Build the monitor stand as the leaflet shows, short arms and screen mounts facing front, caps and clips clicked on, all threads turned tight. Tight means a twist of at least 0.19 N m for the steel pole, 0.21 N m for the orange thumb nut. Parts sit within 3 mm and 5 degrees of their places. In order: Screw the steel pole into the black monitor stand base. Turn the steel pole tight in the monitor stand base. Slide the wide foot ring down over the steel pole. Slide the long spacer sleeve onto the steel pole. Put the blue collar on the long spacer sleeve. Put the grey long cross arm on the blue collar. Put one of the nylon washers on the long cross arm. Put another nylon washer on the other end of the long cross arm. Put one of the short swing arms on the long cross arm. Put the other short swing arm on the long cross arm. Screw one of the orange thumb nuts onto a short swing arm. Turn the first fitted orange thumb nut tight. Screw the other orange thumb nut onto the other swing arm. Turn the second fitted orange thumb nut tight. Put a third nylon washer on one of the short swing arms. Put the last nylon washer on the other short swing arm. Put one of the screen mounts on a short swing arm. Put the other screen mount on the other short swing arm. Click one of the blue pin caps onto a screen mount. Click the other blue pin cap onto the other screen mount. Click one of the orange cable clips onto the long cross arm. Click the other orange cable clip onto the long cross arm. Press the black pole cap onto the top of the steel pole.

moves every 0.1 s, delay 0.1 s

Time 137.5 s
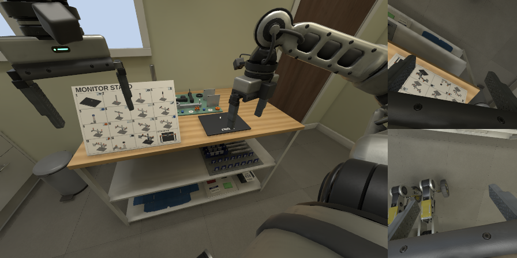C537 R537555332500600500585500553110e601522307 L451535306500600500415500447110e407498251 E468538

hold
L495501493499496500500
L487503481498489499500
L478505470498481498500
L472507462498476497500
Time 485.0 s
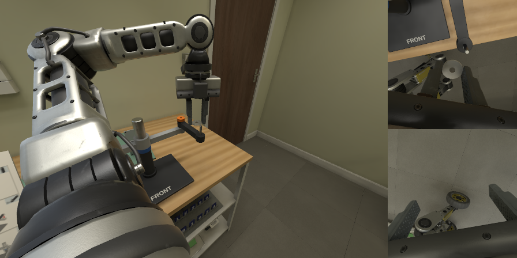C529 R582630134500600500457500409110e524540109 L502546338500600500599500511030e430503329 E555530

L511498497500517499500
L505499498500509499500
hold
hold
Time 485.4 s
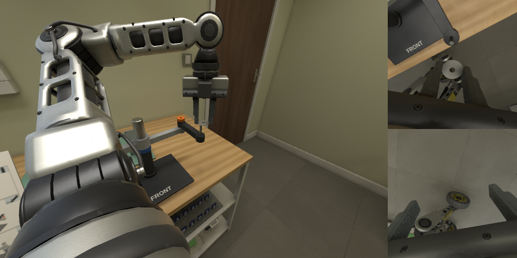C529 R582630134500600500457500409110e524540109 L506545337500600500599500489030e435500330 E555530

L500500500
L500500502
L498502511
L496504520
L496506520
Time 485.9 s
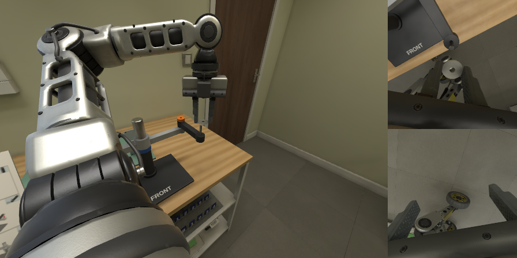C529 R582630134500600500457500409110e524540109 L505546341500600500599500489030e434502331 E555530

L497508514
L499510507
L500510502
L500506500
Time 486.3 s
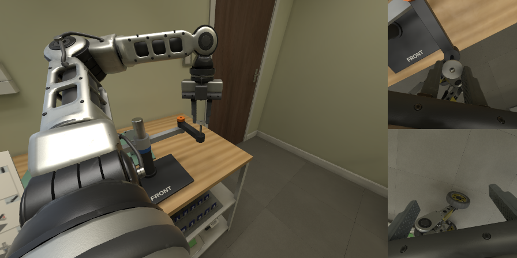C529 R582630134500600500457500409110e524540109 L505549345500600500599500489030e434504332 E555530

hold
L500500500
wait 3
L500500501
L500502501
L500504500
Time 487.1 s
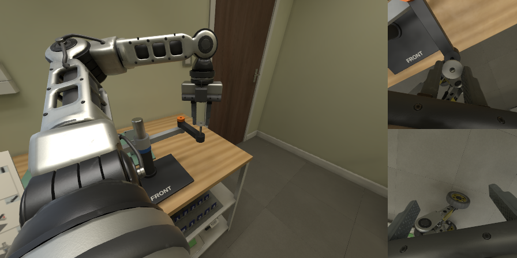C529 R582630134500600500457500409110e524540109 L505551345500600500599500489030e434505333 E555530

L500504500
L500504500
L500505500
L500505500
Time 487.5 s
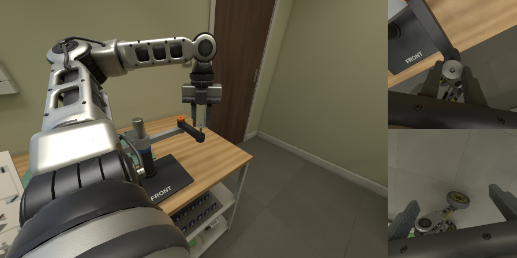C529 R582630134500600500457500409110e524540109 L505553345500600500599500489030e434506333 E555530

L500504500
L500504500
L500505499
L500506499
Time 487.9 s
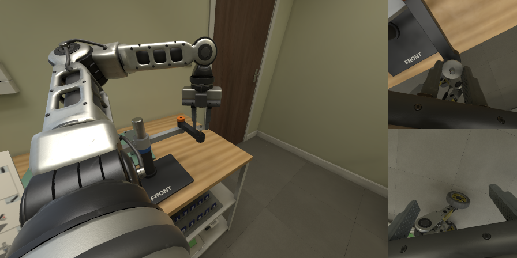C529 R582630134500600500457500409110e524540109 L505555345500600500599500489030e434507334 E555530

L500505499
L500505500
L500505500
L500506499
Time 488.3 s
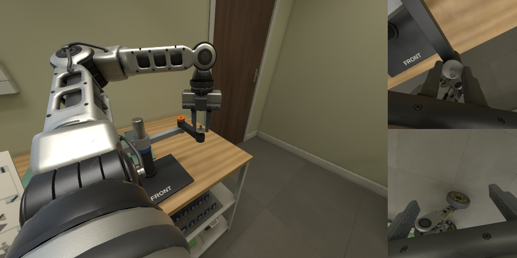C529 R582630134500600500457500409110e524540109 L505557345500600500599500489030e433509334 E555530

L500506499
L500505499
L500505500
L500505500
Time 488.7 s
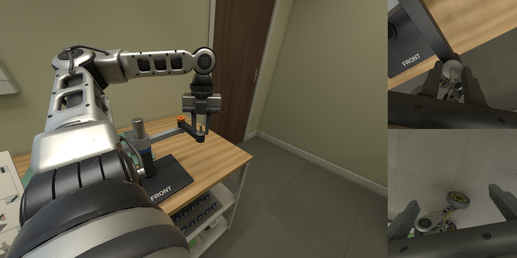C529 R582630134500600500457500409110e524540109 L505559345500600500599500489030e433510335 E555530

L499506499
L499506499
L500506499
L500506499
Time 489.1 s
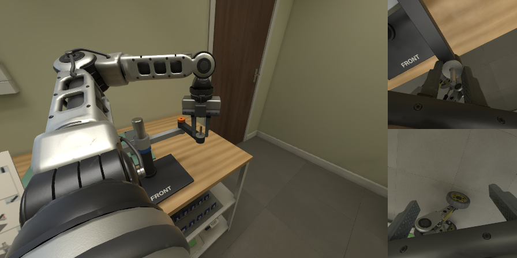C529 R582630134500600500457500409110e524540110 L505561345500600501599500489030e433511335 E555530

L500500500
hold
hold
hold
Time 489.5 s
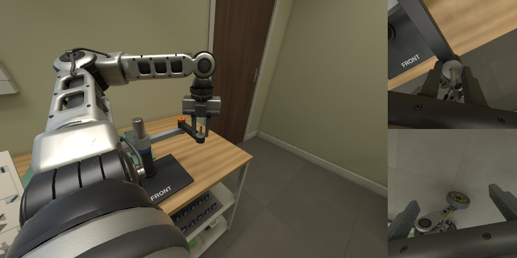C529 R582630134500600500458500409110e524540109 L505561345500600500599500489030e433511335 E555530

hold
hold
L500500500500500500517
hold
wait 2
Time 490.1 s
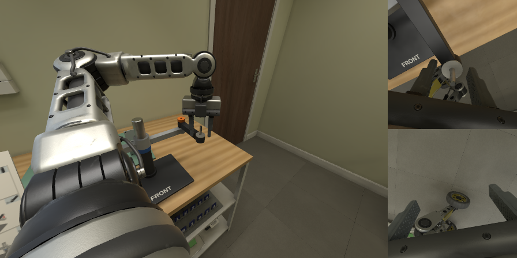C529 R582630134500600500457500409110e524540109 L504561344500600500599500489047e433510335 E555530

hold
hold
L500495500
L500483500
L497471501500499500500
